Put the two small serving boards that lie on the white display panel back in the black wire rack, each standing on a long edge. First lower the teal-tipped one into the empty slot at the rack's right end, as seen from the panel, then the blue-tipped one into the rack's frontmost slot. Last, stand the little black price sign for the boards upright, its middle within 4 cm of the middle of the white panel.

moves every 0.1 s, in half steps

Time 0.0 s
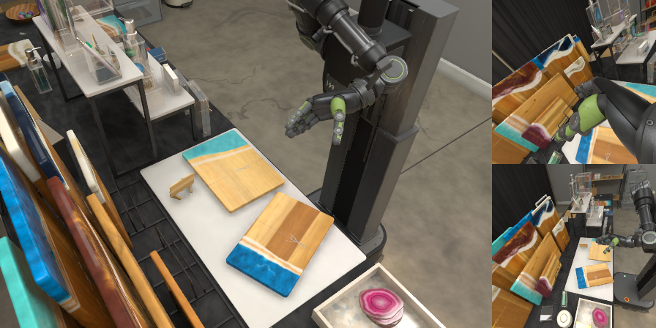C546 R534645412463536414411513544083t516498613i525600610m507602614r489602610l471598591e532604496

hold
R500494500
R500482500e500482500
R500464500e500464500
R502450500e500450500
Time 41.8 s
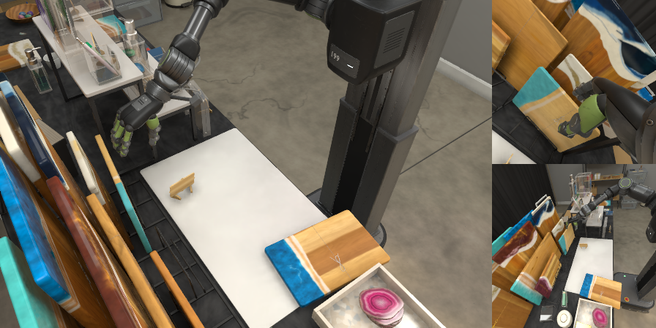C546 R434677434485598488424480439065t516509613i525591612m506591614r489591611l472589595e493610522

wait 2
R511504493502496500500
R529522478506490501500e498514488
R561550454514480502500e498526469
R596578428520470501500e499542445
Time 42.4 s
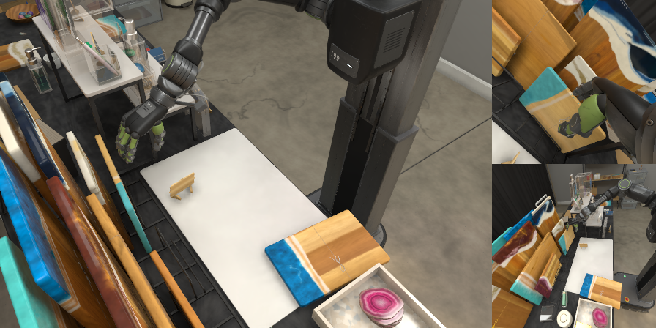C546 R439681431485598491428483433065t516509613i525591612m506591614r489591611l472589595e493613520

R635600409522458501500e505552432
R673616400522450499500e510572423
R707622398520446499500e521586420
R737618404517444494500e535592418
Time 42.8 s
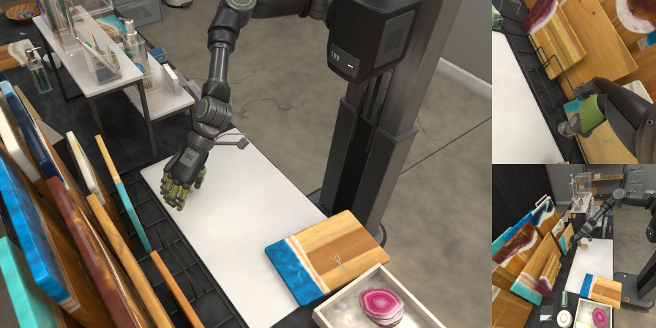C546 R470702412487599501452495413065t516509613i525591612m506591614r489591611l472589595e495625505

R762606414511442491500e547598421
R768582426506444489500e558598431
R760558444500450486500e562594444
R735530458496460483500e564580456
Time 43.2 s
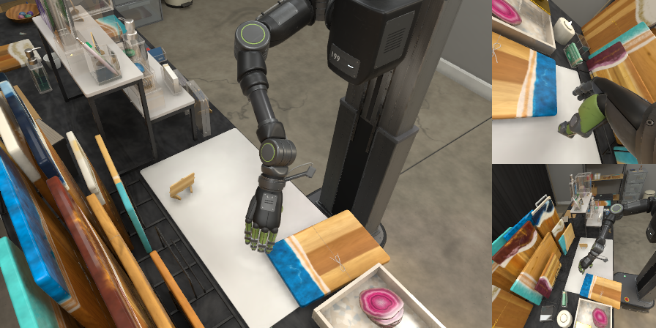C546 R520720398493600503487502401065t516509613i525591612m506591614r489591611l472589595e505644491

R699512472494468485500e561566466
R654498482494476487500e550548476
R602494489495484491500e534532486
R555494495497492494500e519518492
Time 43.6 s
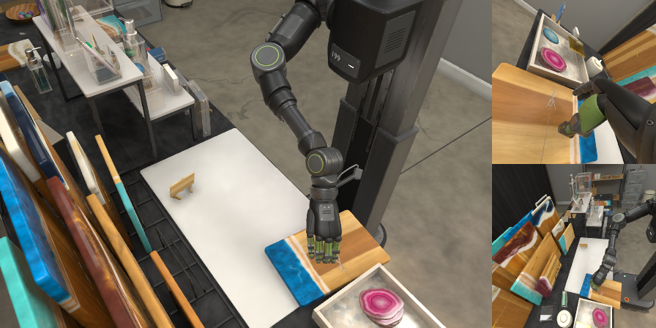C546 R553721393501600500504500400065t516509613i525591612m506591614r489591611l472589595e516654486

hold
hold
R498500500500500500500
R500500500
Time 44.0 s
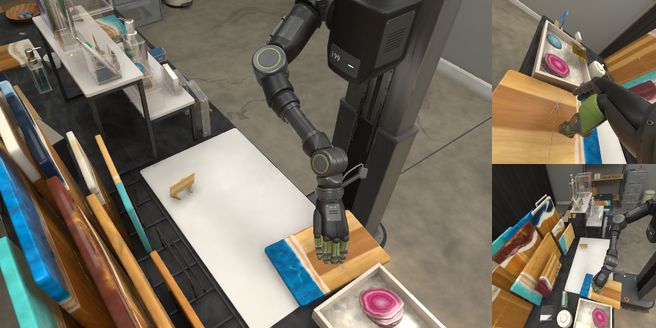C546 R555721393502600499506499400065t516509613i525591612m506591614r489591611l472589595e517655486

R500500500
R496506499
R488516496
R481530493
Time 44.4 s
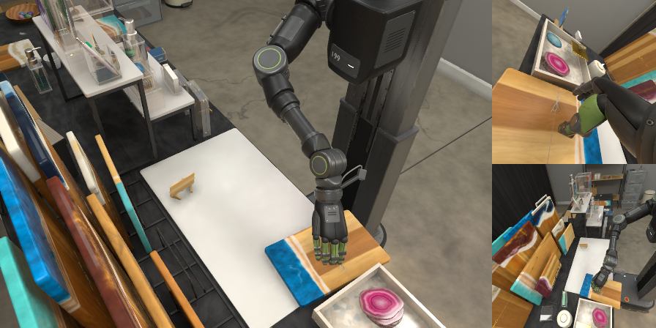C546 R554722393502600499506499400065t516509613i525591612m506591614r489591611l472589595e517655486

R475538491
R477544489
R481542491
R483532504500504500500
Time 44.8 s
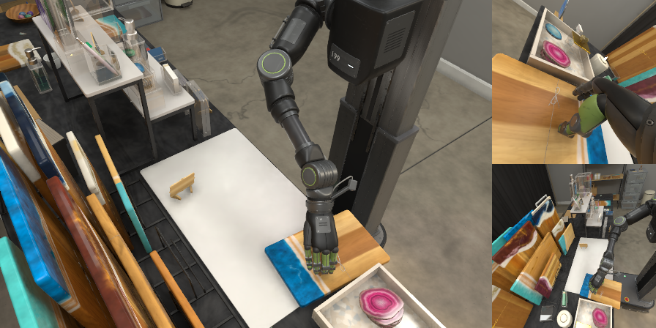C546 R550730391502600500506499400065t516509613i525591612m506591614r489591611l472589595e520657485

R483522520500508500500
R477514539500514502500t500501500i500504499e471516533
R466516556500518502500t499504500i500501500m500498500e459520547
R461516565500522502500t499503500i500498500m500497500e454520558
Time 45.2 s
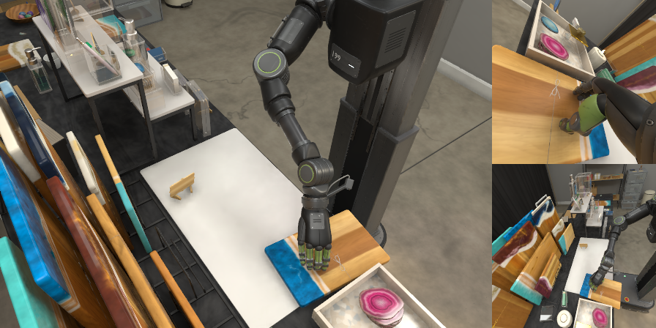C546 R546731396502600499498499400058t519518613i525593612m506591614r489591611l472589595e516659489

R459516567500524500500t498498501i500497501e458516559
R463514568500526500500t497493501m500499500e464516558
R465514568502526502500t497490501e470516557
R467514568502528502500t497488501i500498500e474516557
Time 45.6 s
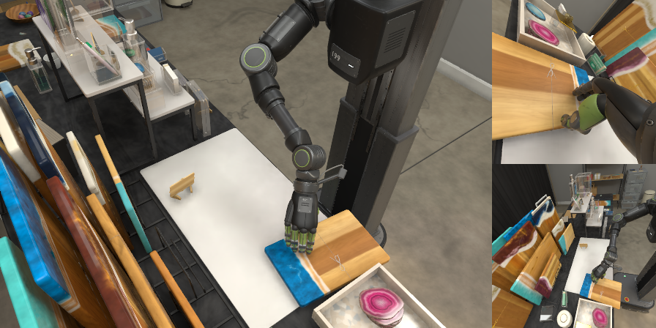C546 R540731407502600498482498402050t519524612i525590613m507590614r489591611l472589595e508661500

R467514570502528502500i500499500e478516558
R468514570502528500500i500499500m499497501r500498500l500499500e482514556
R471512569504528501500t499495500i500502500m499496501r500499500l500501500e485510552
R473512569504530499500e487508551
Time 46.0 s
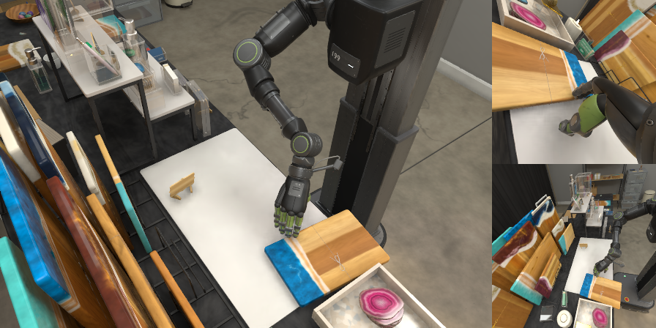C546 R534732420501600496465497406064t517512613i525589613m508595614r489590611l472587596e504664511

R475510567504530499500m498494501r500501500e489508549
R479502554504526499500m499499500e493504539
R487498541502518500500
R493498523502510500500
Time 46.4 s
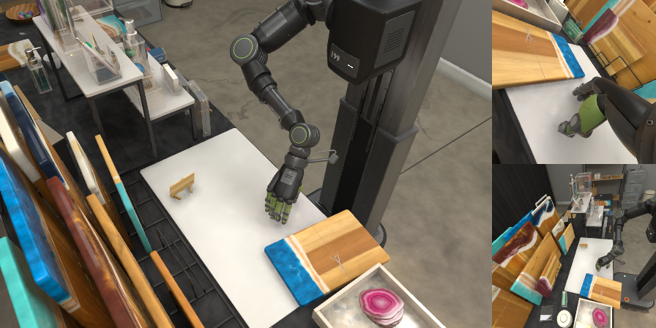C546 R530733431501600498450499414064t516510613i525591612m506590614r489591611l472588595e502665519

Rm501501500
hold
hold
hold
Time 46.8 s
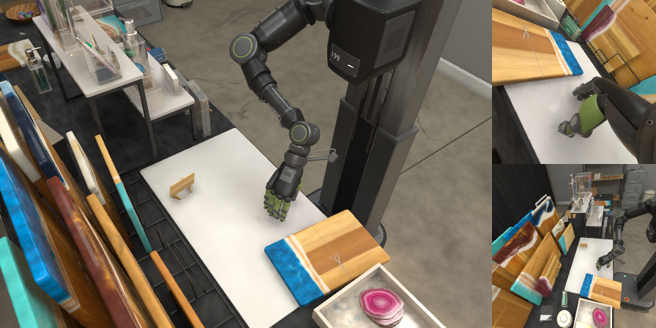C546 R529733432501600499448499415064t516510613i525591612m507591614r489591611l472588595e502665520

hold
R500500500
hold
R500502500
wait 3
R505490491500496500500t500495500i500504499m500504500r500504500l500505498
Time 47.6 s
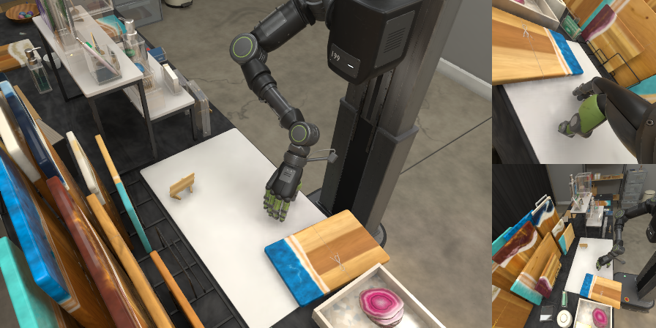C546 R529734432501600499448499415064t516510613i525591612m507591614r489591611l472588595e502665520

R511482479500492500500t500489501i500508498m500510500r500507500l500506497
R520472458500484500500t500489500i500509497m500510500r500508499l499506497
R530472439502476500500m500507500l499506497e506490452
R537478420502466500500r500503499e514490437
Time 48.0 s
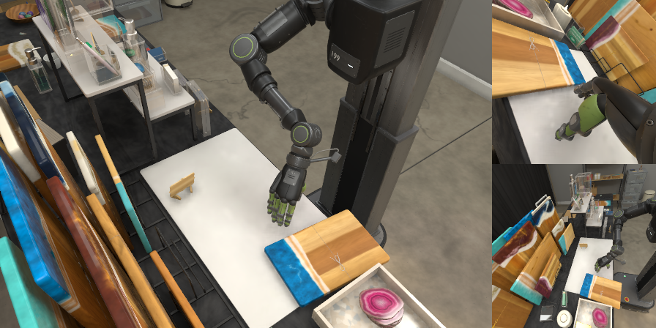C546 R532730427501600499455499411082t516500614i525597611m507600615r489599611l472593593e502663514

R544488409500462500500e522488426
R545494401498458500500e529484419
R548496399498458500500r500501500e539484416
R547498401498458500500r500501500e547484419
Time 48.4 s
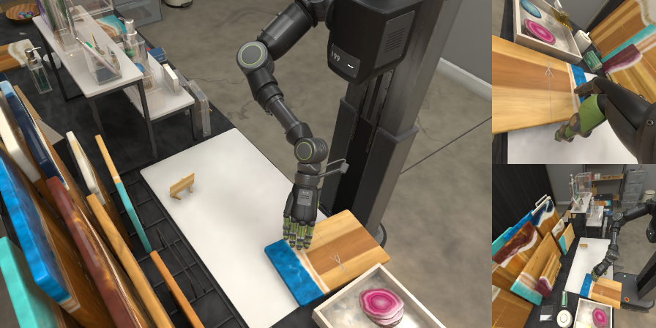C546 R541728407502600500482500402083t516499613i525597611m507602615r489601610l471598591e508660499

R545500407498460500500e554486424
R536508428498468500500
R523516451496480499500
R511526477498490502500
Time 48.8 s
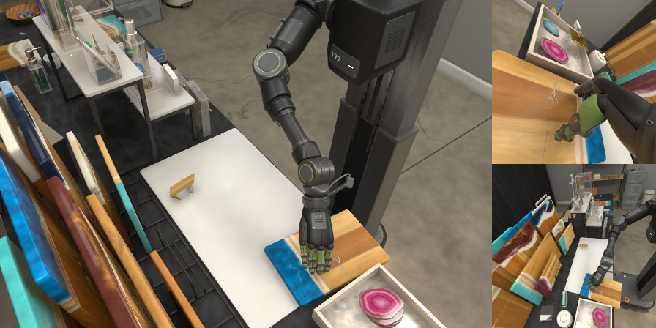C546 R548729392502600500504500400083t516499613i525597611m507602615r489602610l471598591e518658487

R503530492
R500526500
R499524504
hold
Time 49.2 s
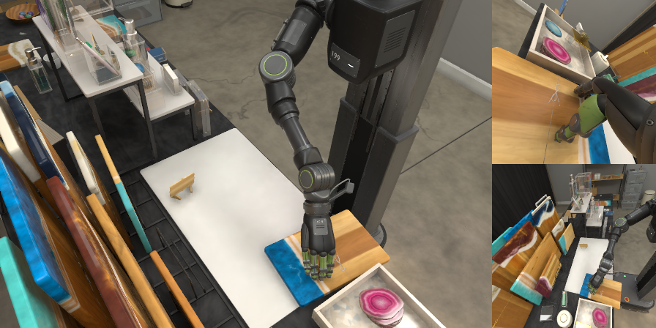C546 R549732391501600498506498400083t516497613i525597611m507601615r489602610l471598591e521659485

Rm500501500
Rt501501501
hold
Rm500502500
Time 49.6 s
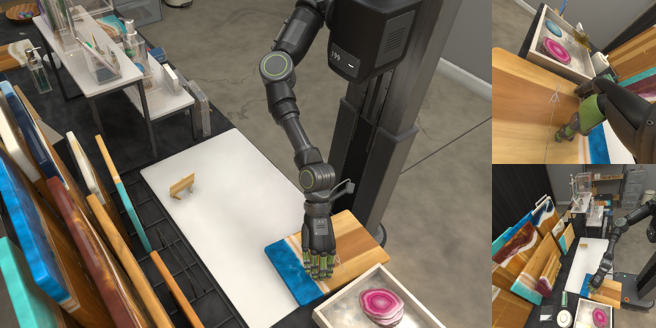C546 R549732391501600498506498400083t515498613i525597611m506601615r489602610l471598591e521659485

R495524507
R490524515502504498500t502501500m501502499
R485522522502506498500t502500500
R480522532500508500500
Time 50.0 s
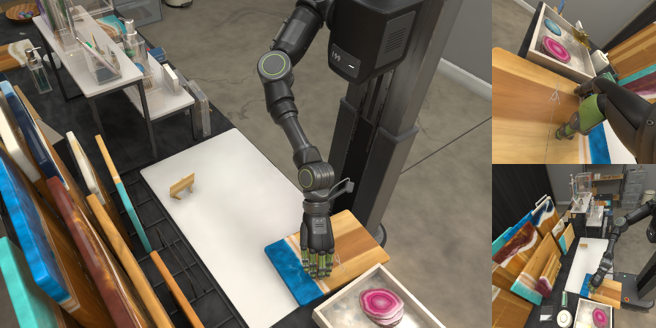C546 R548732392502600500504500400083t516501614i525597611m507603614r489602610l471598591e520659486

R477522537498508502500
R474520541498510502500t501496499
R475520535498508502500t499496499m499499501
R476518529498506502500t498495499e482516532
